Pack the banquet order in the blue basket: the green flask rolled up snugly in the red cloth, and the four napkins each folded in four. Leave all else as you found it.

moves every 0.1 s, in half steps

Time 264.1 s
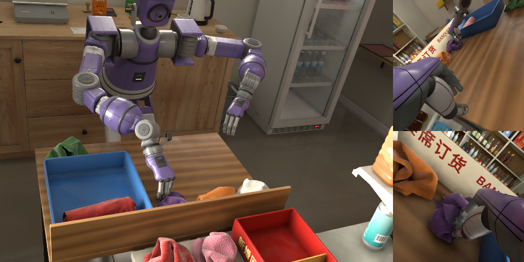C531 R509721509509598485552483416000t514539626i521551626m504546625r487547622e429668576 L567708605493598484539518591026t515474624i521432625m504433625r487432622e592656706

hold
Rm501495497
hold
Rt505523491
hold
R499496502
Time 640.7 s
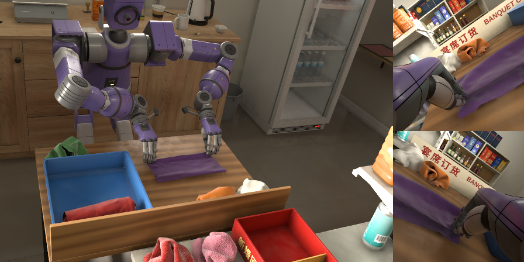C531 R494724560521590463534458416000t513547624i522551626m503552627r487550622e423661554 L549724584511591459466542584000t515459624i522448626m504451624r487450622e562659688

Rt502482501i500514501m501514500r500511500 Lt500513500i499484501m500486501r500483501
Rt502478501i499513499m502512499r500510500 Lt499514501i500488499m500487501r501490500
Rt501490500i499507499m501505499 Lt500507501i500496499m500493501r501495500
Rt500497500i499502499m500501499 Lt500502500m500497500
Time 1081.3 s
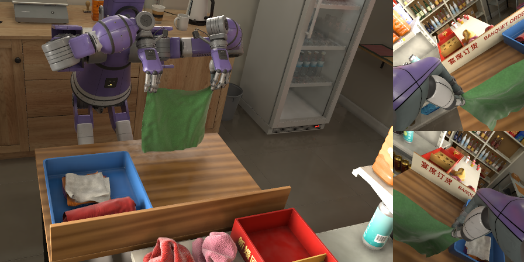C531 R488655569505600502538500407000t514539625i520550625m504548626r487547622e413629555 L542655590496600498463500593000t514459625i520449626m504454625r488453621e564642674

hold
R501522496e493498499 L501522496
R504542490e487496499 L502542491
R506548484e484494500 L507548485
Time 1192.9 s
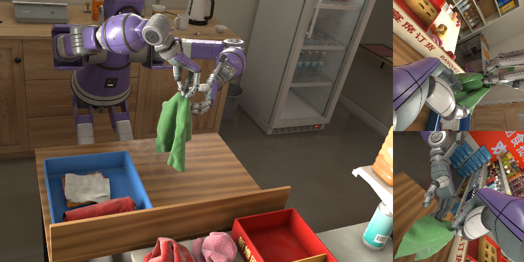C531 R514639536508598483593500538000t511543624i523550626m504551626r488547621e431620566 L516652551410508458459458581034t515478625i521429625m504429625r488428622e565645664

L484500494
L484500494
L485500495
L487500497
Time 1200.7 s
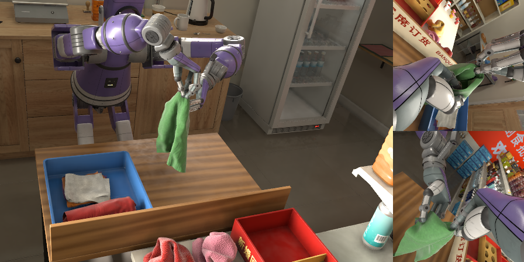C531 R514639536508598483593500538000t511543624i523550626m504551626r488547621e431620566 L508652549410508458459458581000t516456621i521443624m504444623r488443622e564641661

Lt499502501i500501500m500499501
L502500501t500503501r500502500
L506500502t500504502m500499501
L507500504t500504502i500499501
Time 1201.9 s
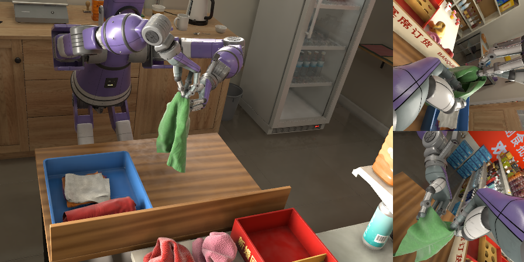C531 R514639536508598483593500538000t511543624i523550626m504551626r488547621e431620566 L511652550410508458459458581005t515463624i521442625m504443625r488448622e564642662

hold
hold
hold
hold
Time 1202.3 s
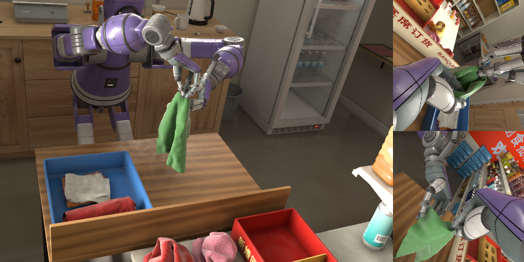C531 R514639536508598483593500538000t511543624i523550626m504551626r488547621e431620566 L511652550410508458459458581005t515463624i521442625m504443625r488448622e564642662

hold
hold
hold
hold
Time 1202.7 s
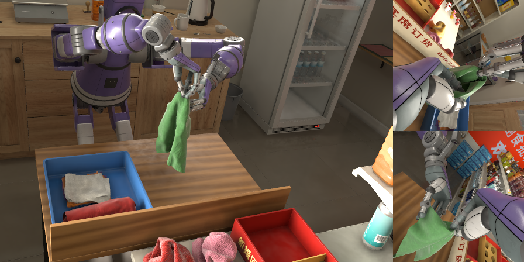C531 R514639536508598483593500538000t511543624i523550626m504551626r488547621e431620566 L511652550410508458459458581005t515463624i521442625m504443625r488448622e564642662

hold
hold
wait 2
L504500501t500501500
L509500502
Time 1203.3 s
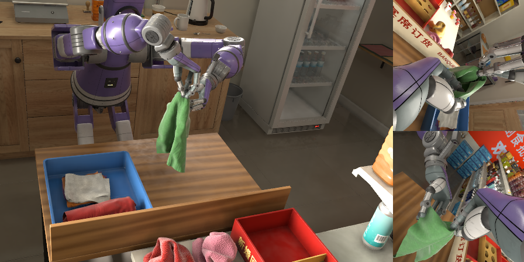C531 R514639536508598483593500538000t511543624i523550626m504551626r488547621e431620566 L511652550410508458459458581006t515463624i521442625m504443625r488448622e565642662

L510502504
L510502504
L511500502
L510500501
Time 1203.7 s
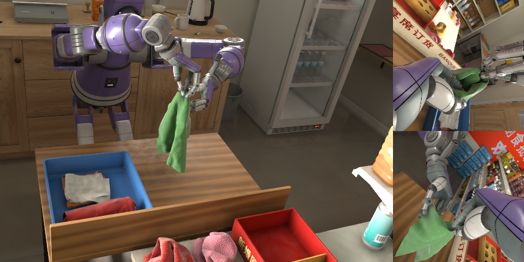C531 R514639536508598483593500538000t511543624i523550626m504551626r488547621e431620566 L513652551410508458459458581006t515464624i521442625m504443625r488448622e565643664

hold
L502500501
hold
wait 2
L500498497
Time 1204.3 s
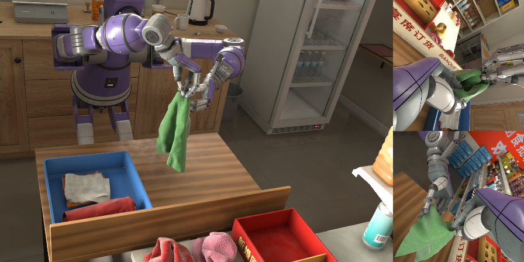C531 R514639536508598483593500538000t511543624i523550626m504551626r488547621e431620566 L514652551410508458459458581006t515464624i521442625m504443625r488448622e565644664

L501494496
L501492496
L501490496
L501490496
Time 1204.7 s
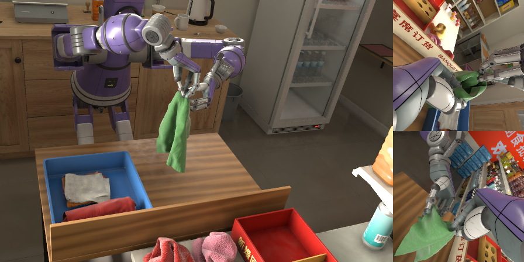C531 R514639536508598483593500538000t511543624i523550626m504551626r488547621e431620566 L514650550409508458459458581006t515464624i521442625m504443625r488448622e565643663

L501492496
L501496496
hold
L500500500
hold
Lt500498499i500501500
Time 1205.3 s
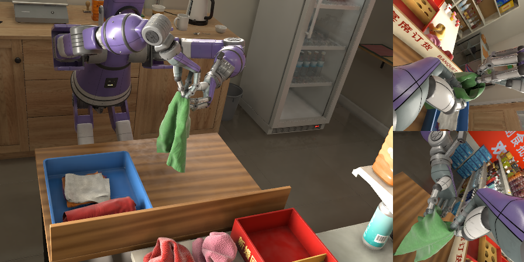C531 R514639536508598483593500538000t511543624i523550626m504551626r488547621e431620566 L514649549410508458459458581006t515464624i521442625m504443625r488448622e565643662

Lt501493498i500504499m500502500
Lt501487496i500507498m500504499
Lt502486495i500508497m500504498
Lt501488496
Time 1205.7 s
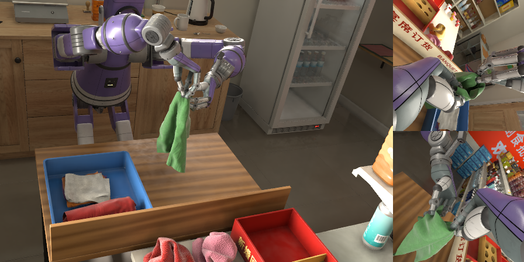C531 R514639536508598483593500538000t511543624i523550626m504551626r488547621e431620566 L514649549410508458459458581000t516457622i521445625m504447623r488448622e565643662

Li499508497m500502499r500501500
hold
hold
hold
hold
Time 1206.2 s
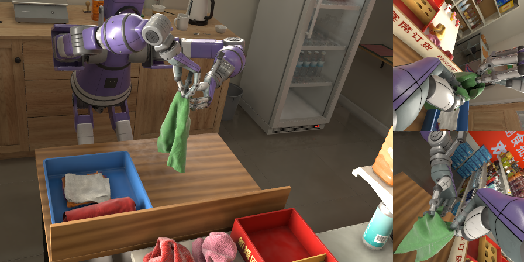C531 R514639536508598483593500538000t511543624i523550626m504551626r488547621e431620566 L514649549410508458459458581000t515457622i521444625m504447623r488448622e565643662

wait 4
R498500499t506516494i497490496m500496498r499503501
R496500499t505498499i499505500m500510500r499515502
R494500498t504477501i500523501m500526502r499526501
R495498496t505472502i500527500m499529502r500526500
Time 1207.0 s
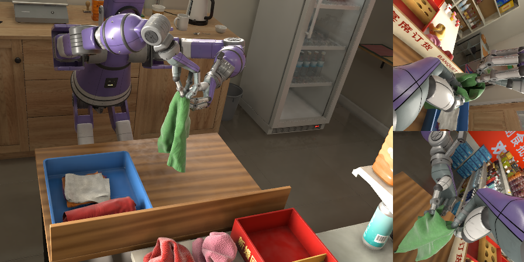C531 R513639536508598483593499537006t513538624i522557626m504562626r486561623e430620565 L514649549410508458459458581000t515457622i521444625m504447623r488448622e565643662

R495500496t502474501i499522499m500517499r501514499
R496500499t501488500i499511499m500506498r501509499
R494500498t500496499
R494498498i500501500
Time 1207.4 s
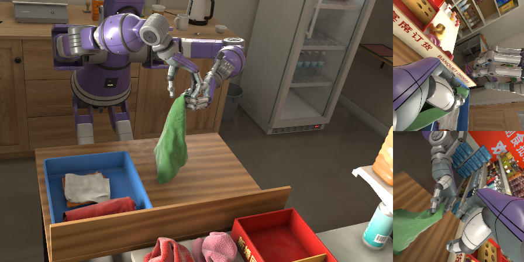C531 R512639535508598483593500538049t515514625i521579625m504579626r487578622e429620565 L514650549410508458459458581000t515457622i521444625m504447623r488448622e565643662

R495498496
R495500496
R495500496
R494500498
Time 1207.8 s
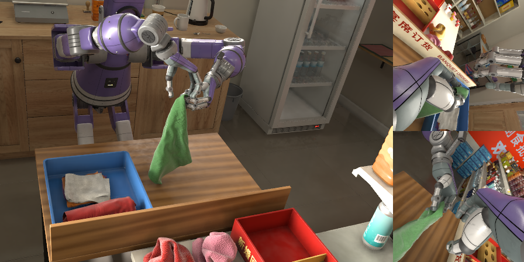C531 R511639534508598483593500538050t515514624i521579626m504580626r487580622e428620565 L514649549410508458459458581000t515457622i521444625m504447623r488448622e565643662

R494500498
R495500496
R495500496
R495498496
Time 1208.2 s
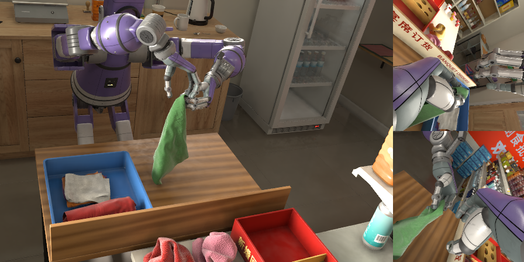C531 R510639533508598483593499537050t515514624i521579626m504580626r487580622e428620564 L514649549410508458459458581000t515457622i521444625m504447623r488448622e565643662

R494498498
R494500498
hold
hold
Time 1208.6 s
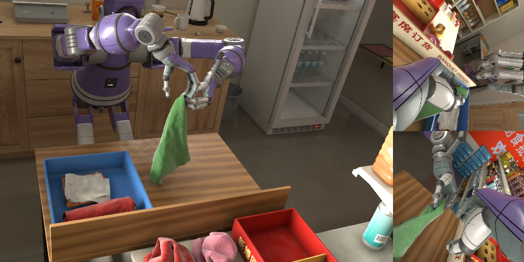C531 R509639533508598483593499537050t515514624i521579626m504580626r487580622e427620564 L514649549410508458459458581000t515457622i521444625m504447623r488448622e565643662

hold
hold
hold
hold
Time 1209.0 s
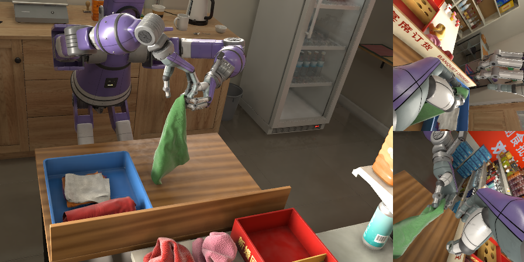C531 R509639533508598483593500537050t515514624i521579626m504580626r487580622e427620564 L514649549410508458459458581000t515457622i521444625m504447623r488448622e565643662

hold
hold
hold
hold
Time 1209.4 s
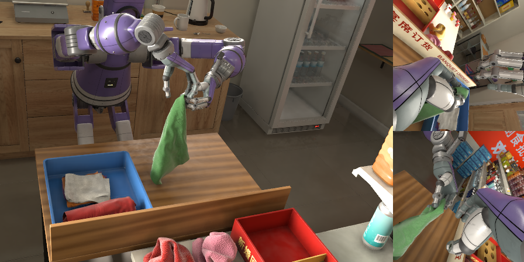C531 R509639533508598483593500538050t515514624i521579626m504580626r487580622e427620564 L514649549410508458459458581000t515457622i521444625m504447623r488448622e565643662

hold
hold
hold
hold
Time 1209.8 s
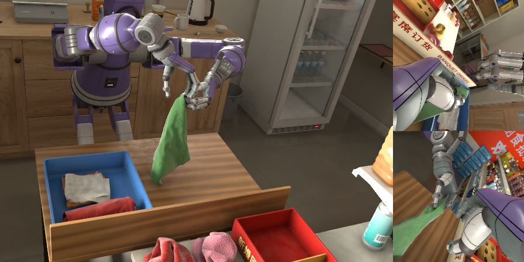C531 R509639533508598483593500538050t515514624i521579626m504580626r487580622e427620564 L514649549410508458459458581000t515457622i521444625m504447623r488448622e565643662

hold
hold
hold
hold
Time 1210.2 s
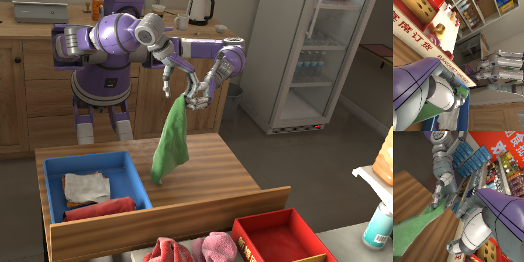C531 R509639533508598483593500538050t515514624i521579626m504580626r487580622e427620564 L514649549410508458459458581000t515457622i521444625m504447623r488448622e565643662

hold
hold
hold
hold
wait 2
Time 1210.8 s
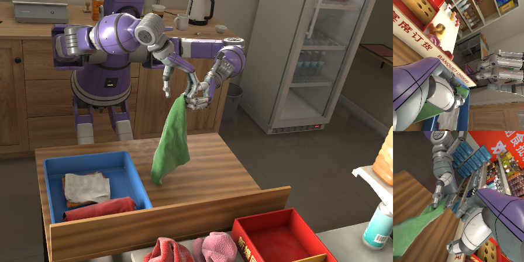C531 R509639533508598483593500538050t515514624i521579626m504580626r487580622e427620564 L514649549410508458459458581000t515457622i521444625m504447623r488448622e565643662

hold
hold
hold
hold
R488502495502506501500t500504500i500496500m500496500r500496500 L506494502494504489500
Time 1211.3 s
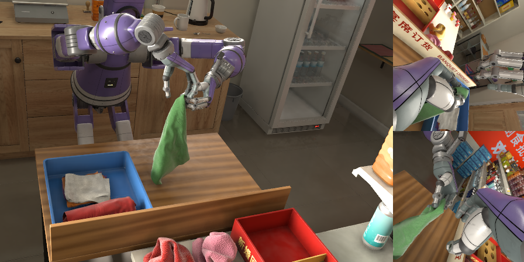C531 R509639533508598483593500538050t515514624i521579626m504580626r487580622e427620564 L514649549410508458459458581000t515457622i521444625m504447623r488448622e565643662

R477506493504512501500t500505500i500495500m500495500r500495500 L512488505490510478500
R468508491504516501500t500505500i500495500m500494500r500495500e452494485 L515484507487512473500
R470510492504518501500t500501500i500499500m500499500r500496500 L513484506487512473500
R471508494504518501500t500505499i500497499m500498499 L513484506485512474500
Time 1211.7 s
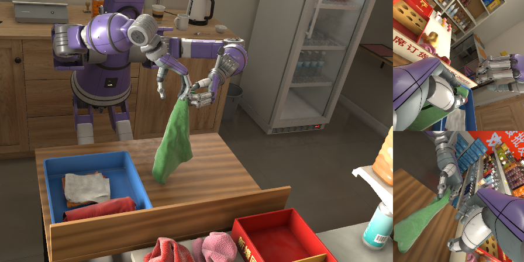C531 R503640531505599485596500528040t515519624i521574626m504574626r487574622e419619561 L517647551409520464459472587000t515457622i521444625m504447623r488448622e565643663

R473510495506516502500t500501500i500498500m500498500 L513486506484512473500
R474510496507516501500t500503500i500498500 L513486506485512474500
R476512497506516500500t501509498i500494499m500496499 L513486506487512473500t501489496
R477514499504516501500t500502500i500499500m500499500 L510486506487512473500
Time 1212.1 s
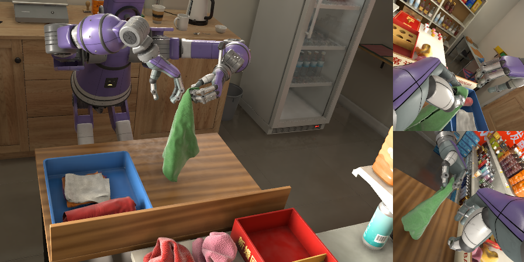C531 R498642531503599488599499516032t515524624i521571625m504571625r487573622e411619559 L520645552411534469463489592000t515456623i521444625m504447623r488448622e565644662

R477514499504516501500t500497501i500502500m500501500 L512486508485512474500m500502500r500501500
R480514501504516501500i500503501 L512486508485512474500
R483514501507516501500 L512486508487512473500i499510497e498490499
R486516504507518501500t500499500 L510488506487512473500m501503499
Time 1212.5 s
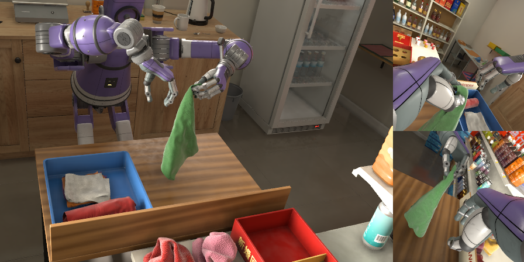C531 R494645531501600491600500505036t515521625i521572626m504572625r487573622e405619558 L522643554417548472471505596000t515456623i521444625m504447624r488449622e565643662

R486516504508520499500 L510488506485512474500
R486516507510520498500e473496500 L509488508485512474500t502488495i500510496r500501500
R486516507513522498500e472496502 L511486509487512473500
R486518509514524496500e470498501 L508486509487512473500
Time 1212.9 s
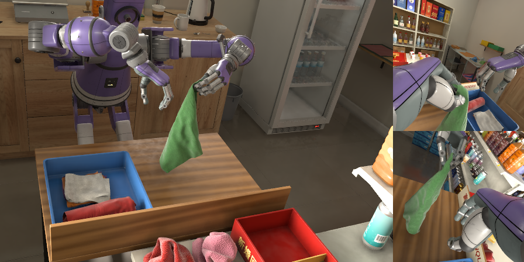C531 R491649532501600498599499490036t515521624i521572626m504572625r487573622e399619558 L525640556425560473482520596000t516457623i521444625m505448624r488450622e564642662

R485520511514524496500 L509486508487512473500
R485522511512524495500 L509486508485512474500
R487522512514524496500 L509488511487514473500
R488522514514522496500 L508488509487512473500
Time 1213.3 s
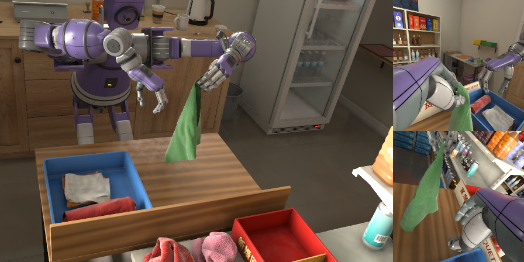C531 R488653535505600508596498472036t515521624i521572626m504572625r487573622e392619558 L527638557435571473495532595000t516457623i521444625m505448624r488450622e564641662

R488524514513522498500 L508490509485512474500
R487526512513524498500 L506490508485512474500
R488524514514524496500e473514498 L506492508487512473500
R490526515512524495500 L506494508487512473500
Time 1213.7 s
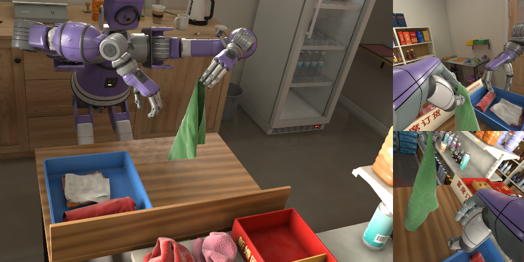C531 R486658538508599515591499458036t515521624i521572626m504572625r487573622e387621558 L529637559446579471508540591000t516457623i521444625m505448624r488450622e564641661

R491526513512524495500 L506496508485512474500
R494528513515522492500 L506498508485512474500
R497528513513522488500 L505498507487512473500e499494504
R498532514515522486500 L503500505487512473500e499492504
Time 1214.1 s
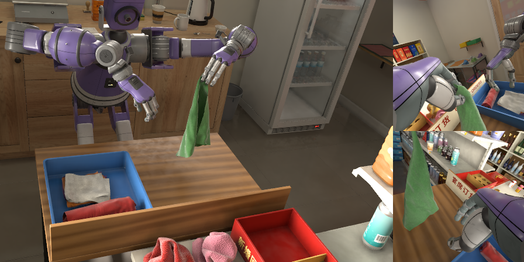C531 R485664541518596523581499442036t515521624i521572626m504572625r487573622e382623558 L531636560461586466526546585000t516457623i521444625m505448624r488450622e564640662

R501532517513522485500 L503498505487512473500
R507534519514522483500 L505500507487512473500
R509536521514522483500 L506502508485512474500
R511536520516522485500 L505502507485512474500
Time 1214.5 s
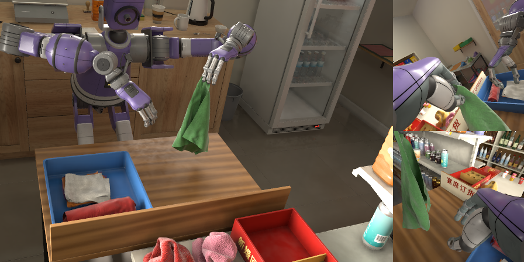C531 R486671545533590529571496430036t515521624i521572626m504572625r487573622e378625558 L532636562475588460543548577000t516457623i521444625m505448624r488450622e564640663

R511536520515522486500 L503500505487512473500
R514536520514522483500 L503500505487512473500
R514536520514522483500e502512494 L503500505487512473500
R516534519516522485500 L503502505485512474500
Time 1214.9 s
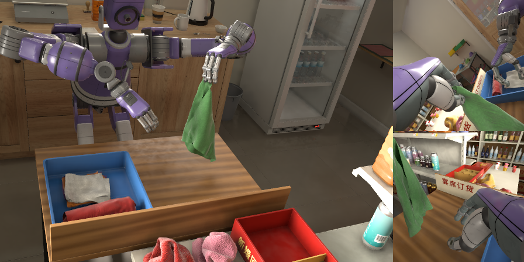C531 R490678550547583531559497419036t515521624i521572626m504572625r487573622e378627558 L534636562488587452558545568000t516457623i521444625m505448624r488450622e564641664

R516532519516522485500 L500502506485514474500
R515530516513520485500 L500504506487512473500
R514528515510518485500 L499502504487512473500
R514526512507516485500 L499504504487512473500
